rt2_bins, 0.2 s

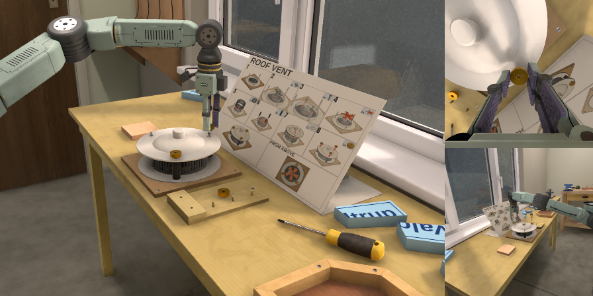R 842 -24 118, -1 0 -100, 75 67 0, 28. Base. Camera 264 -1075 568, 47 79 -40, 86 -50 1

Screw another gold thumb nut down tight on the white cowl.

0 127 128 127 128 128 128 221 128 128 128
